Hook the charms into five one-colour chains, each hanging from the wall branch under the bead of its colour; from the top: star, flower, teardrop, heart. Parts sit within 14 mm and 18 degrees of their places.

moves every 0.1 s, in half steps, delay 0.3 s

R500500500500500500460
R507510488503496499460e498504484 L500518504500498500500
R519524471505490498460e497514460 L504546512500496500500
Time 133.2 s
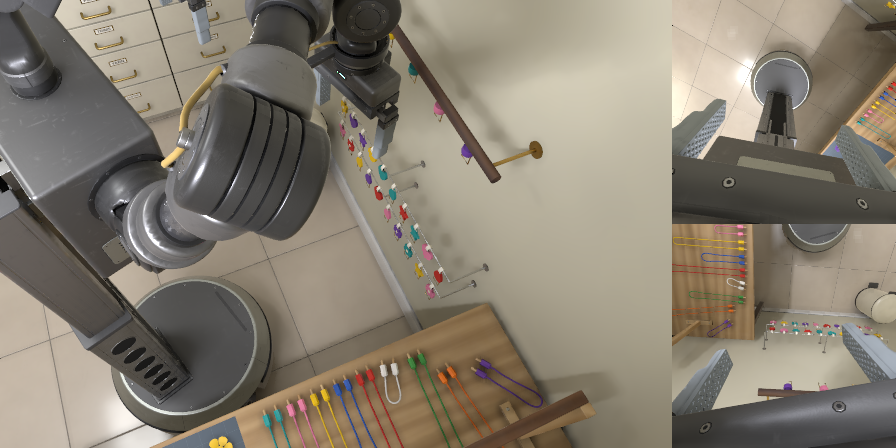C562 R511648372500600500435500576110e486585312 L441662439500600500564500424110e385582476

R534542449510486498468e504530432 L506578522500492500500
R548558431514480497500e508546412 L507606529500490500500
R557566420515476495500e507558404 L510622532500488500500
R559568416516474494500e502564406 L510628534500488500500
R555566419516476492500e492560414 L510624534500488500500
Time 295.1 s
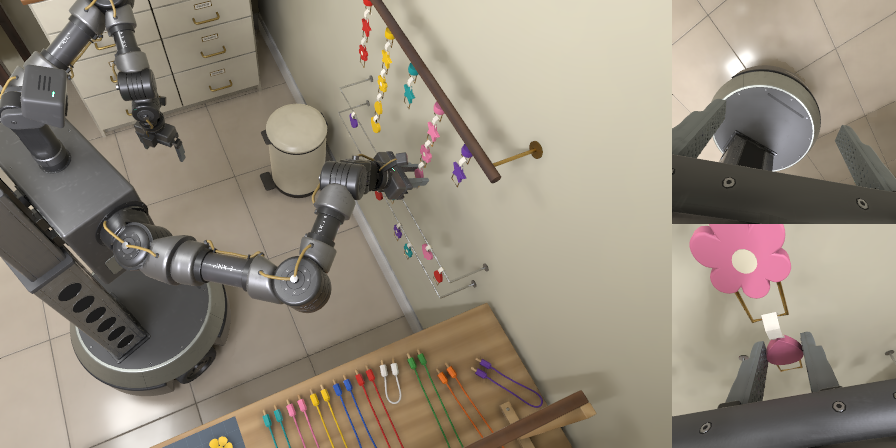C562 R565772435581547535539500408038e493746351 L383837493500600500593500463110e367731540

hold
R500500500
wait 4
R475502490
R455510480e491502472
R458536483e492512472
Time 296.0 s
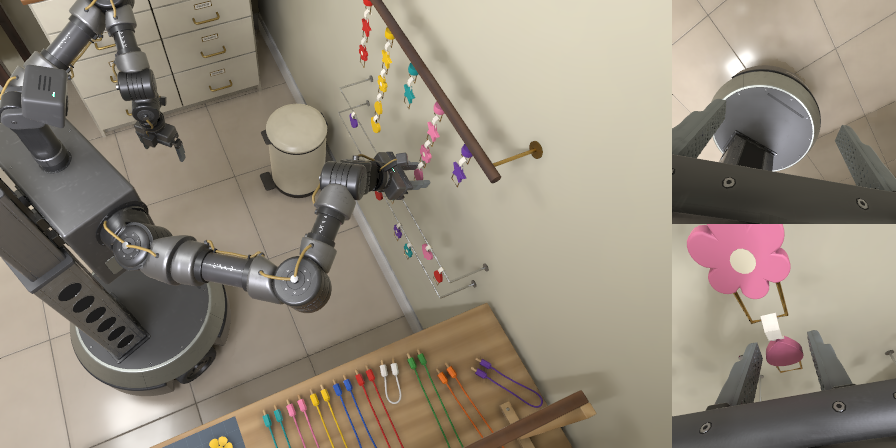C562 R565772435581547535539500408047e493746351 L383837493500600500593500463110e367731540

R477566492500500500507e499522484
R488594500
R490606500
R488610500
R488608500
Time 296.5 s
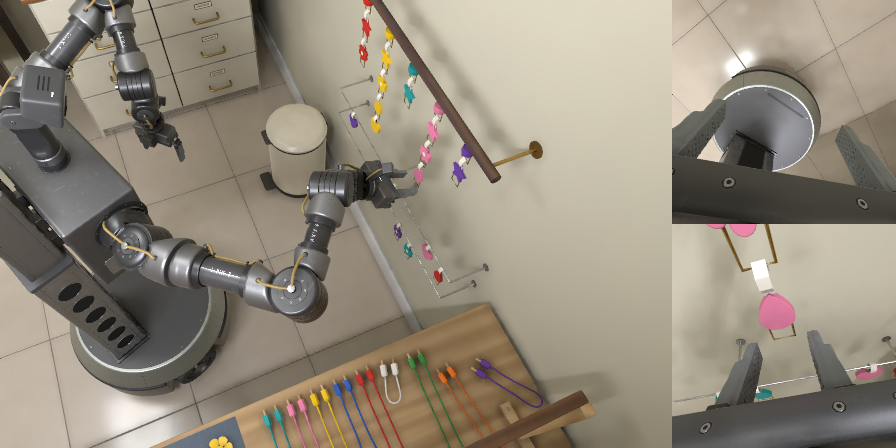C562 R557779432581546535539500408047e492749346 L383837493500600500593500463110e367731540

R492604501
R493606503e504534503
R495606503
R499608504
R503606505
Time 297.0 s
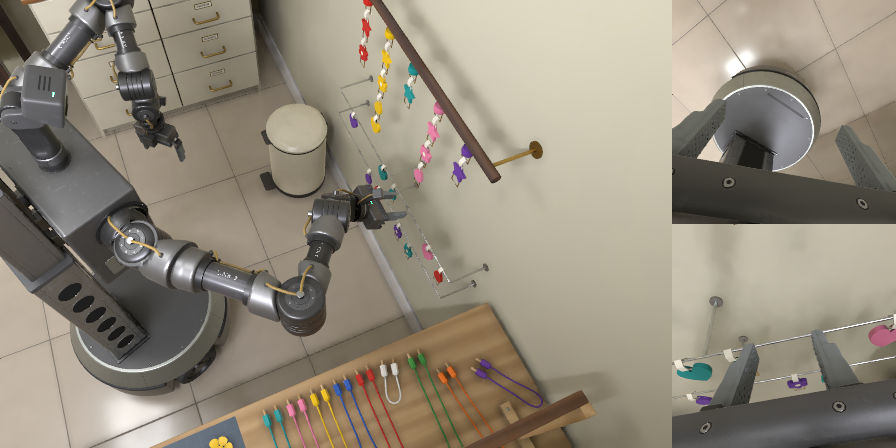C562 R555807432581547535539500408054e493760344 L383837493500600500593500463110e367731540

R503606507
R503594509e510536534
R505582507e510526536
R505560505
R501542504
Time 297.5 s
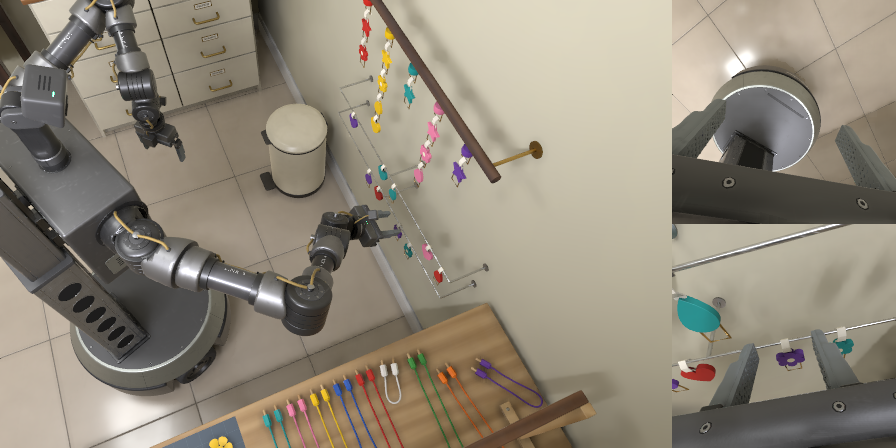C562 R555836433581547534539500408054e495770349 L383837493500600500593500463110e367731540

R499522504
R500508500
hold
hold
hold
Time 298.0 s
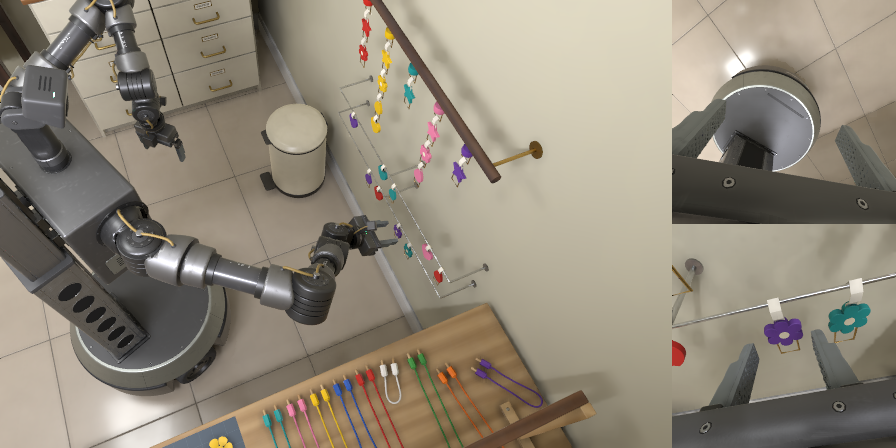C562 R556850434581547535539500408054e496776356 L383837493500600500593500463110e367731540

hold
R519506509
R536514516
R536516516
R525510510
R513504504
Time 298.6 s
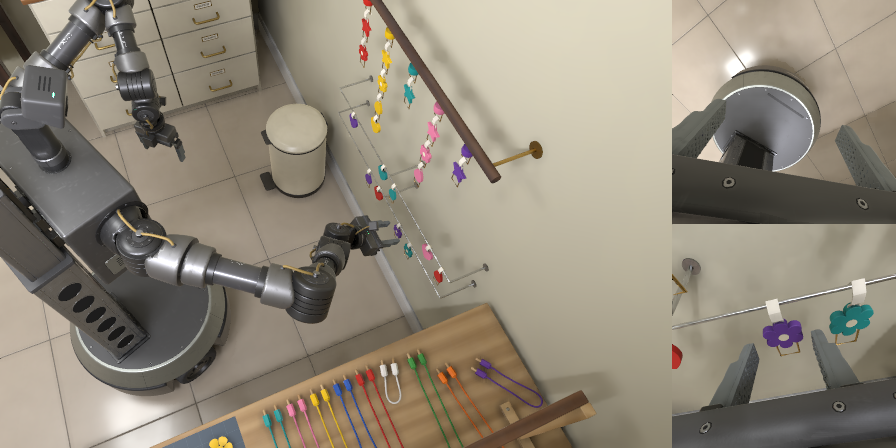C562 R558851435581547535539500408054e497777357 L383837493500600500593500463110e367731540

hold
hold
R500498502500500502483
hold
R500498500500500500500
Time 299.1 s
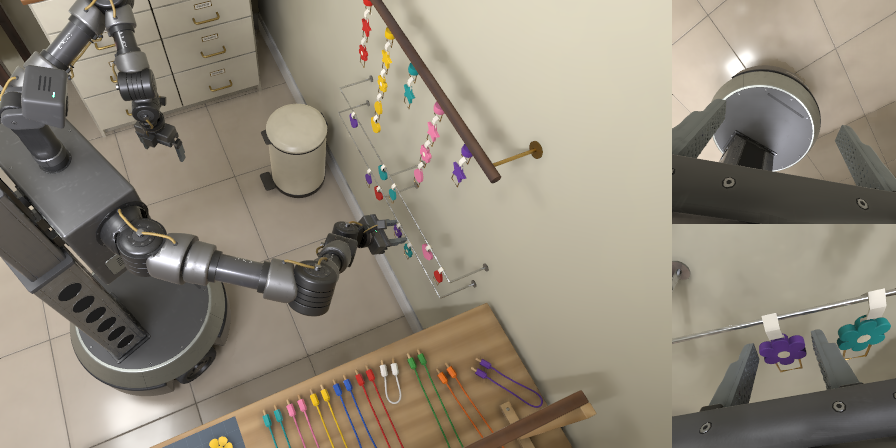C562 R563854437581547535539500408054e497778362 L383837493500600500593500463110e367731540

hold
hold
hold
hold
hold
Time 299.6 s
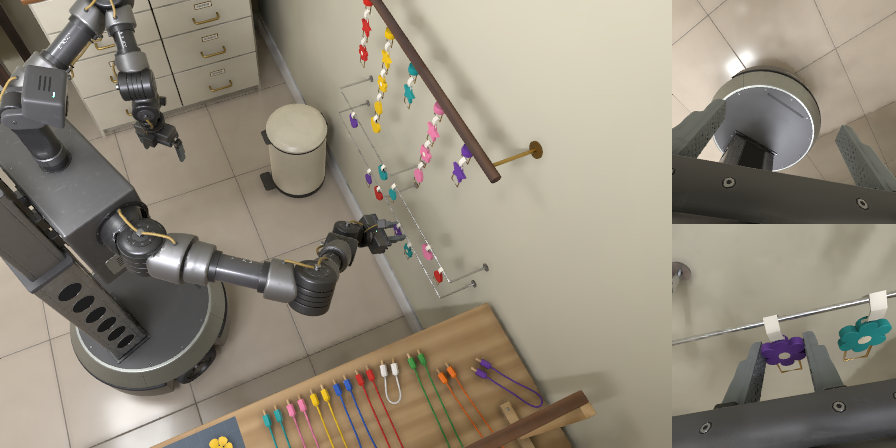C562 R563853437581547535539500408038e497778362 L383837493500600500593500463110e367731540

R498502500
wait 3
R500492500
R498484498
R494482497
R487488494
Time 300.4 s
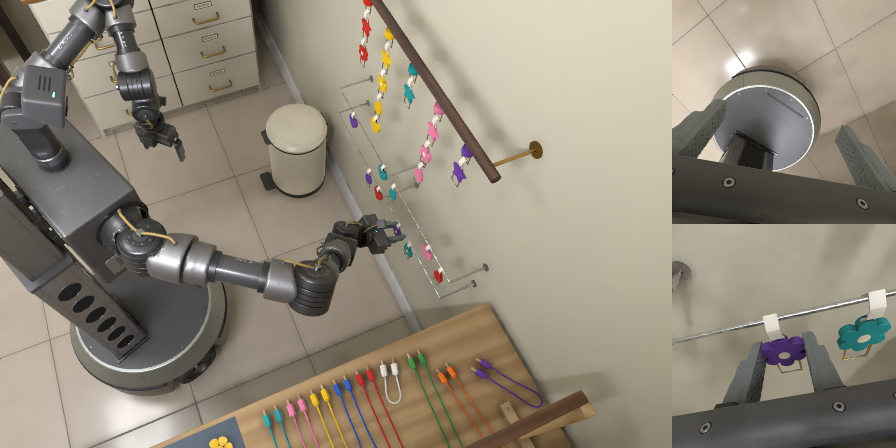C562 R563853437581547535539500408037e497778362 L383837493500600500593500463110e367731540

R472488487
R465480480
R474456473
R492428472
R503406470e483458444
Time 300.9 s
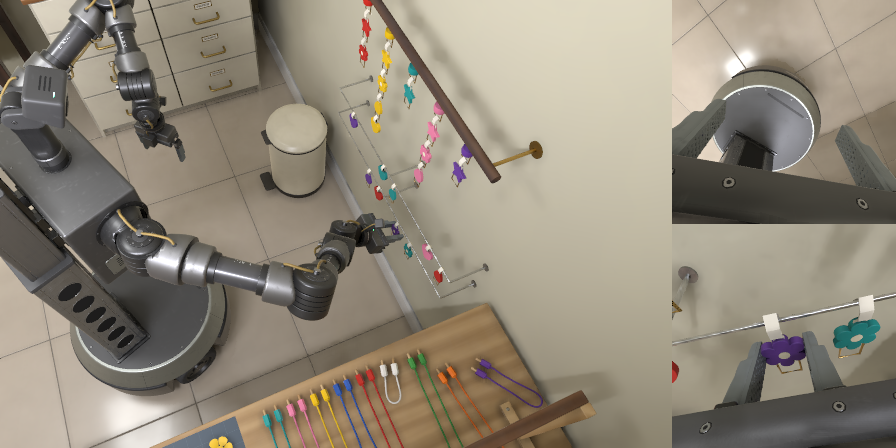C562 R560850436581547535539500408037e497776358 L383837493500600500593500463110e367731540

R505394468e479456444
R506390466e477462443
R506394466e476472449
R508390467e477472458
R510392467e479472466
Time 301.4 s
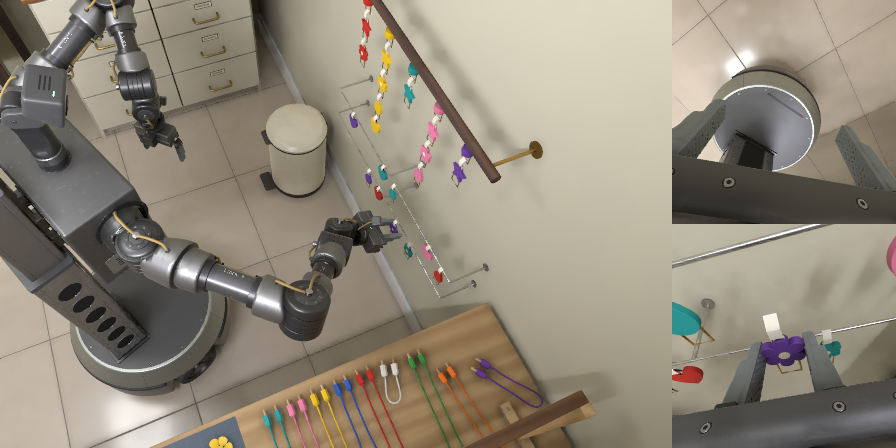C562 R557831428581547535539500408037e493768344 L383837493500600500593500463110e367731540

R511390469500500500500
R513390470
R513390470
R515392470
R517390470
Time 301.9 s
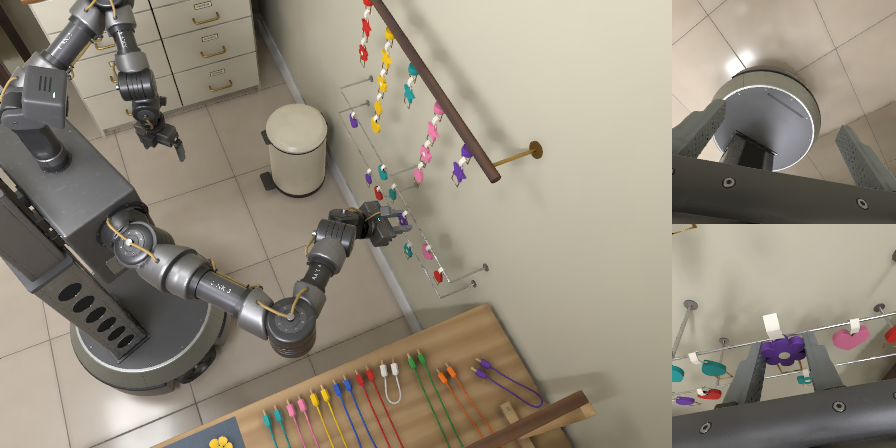C562 R559802419581547535540500408037e487761333 L383837493500600500593500463110e367731540

R519390471
R521390473
R520394475
R518402477e502460514
R516414478e500458514
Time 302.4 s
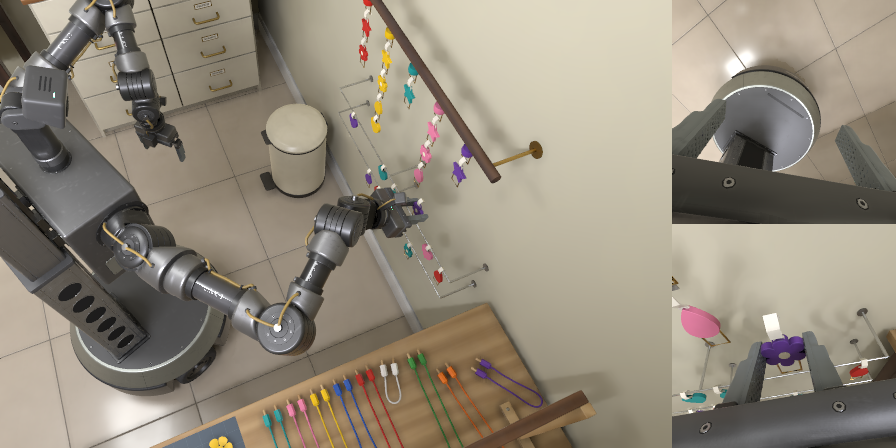C562 R563774411581547535540500408037e485755331 L383837493500600500593500463110e367731540

R513436486
R510456489
R505476495
hold
R500498500
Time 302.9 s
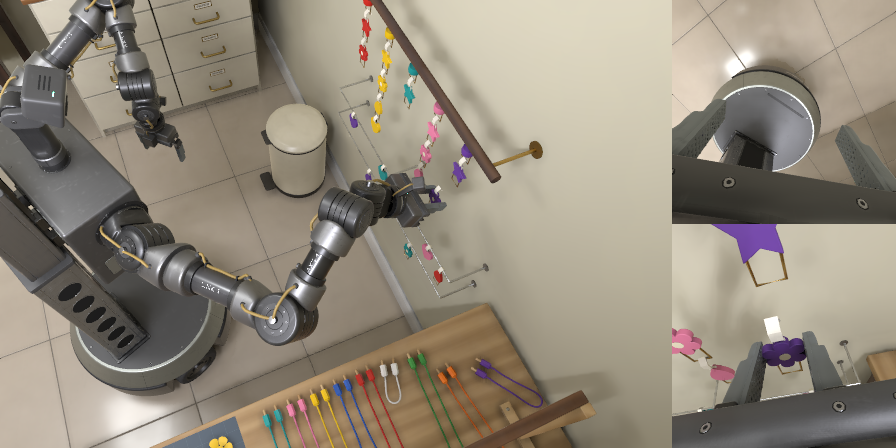C562 R568750405581547535540500408037e486746335 L383837493500600500593500463110e367731540

hold
hold
R504492503
R510486504
R521488510
R528496513
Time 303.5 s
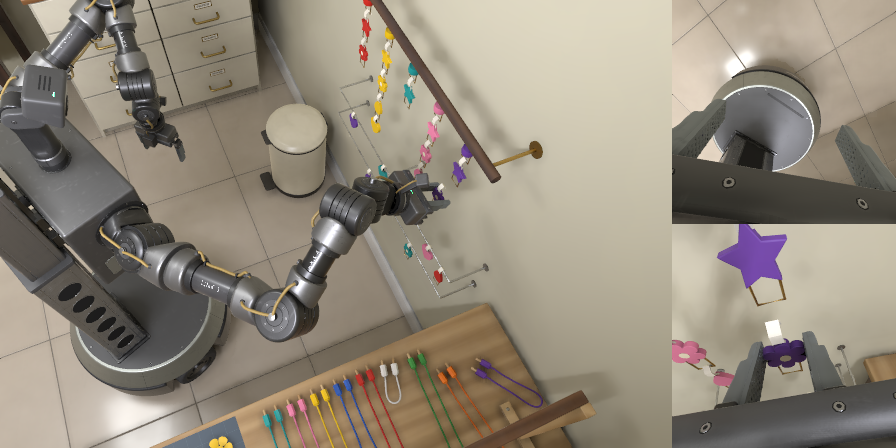C562 R568747405581547535540500408037e486744335 L383837493500600500593500463110e367731540

R528502513
R523502510
R513508504
R504514503
R500516500
